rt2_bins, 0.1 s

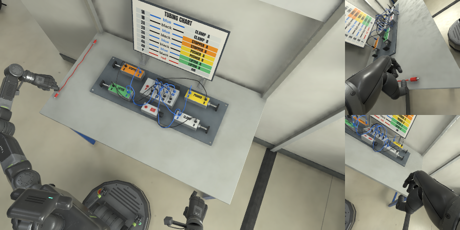R 361 -360 1025, -2 17 -98, 98 17 1, 13, tips 17 27 107, 17 67 108, 6 44 74, -10 40 66, -21 38 60. L 426 627 879, 7 4 -100, -52 85 0, 12, tips 17 -28 106, 17 -66 108, 7 -43 74, -10 -40 66, -22 -39 59. Base. Camera 319 -298 2094, 29 20 -93, 57 -82 0

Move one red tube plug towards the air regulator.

0 128 128 128 128 128 128 220 128 128 128 128 128 128 128 128 128 128 128 128 128 128 128 127 129 117 128 128 126 221 128 128 128 128 128 128 128 128 128 128 128 128 128 128 128 128 128 128
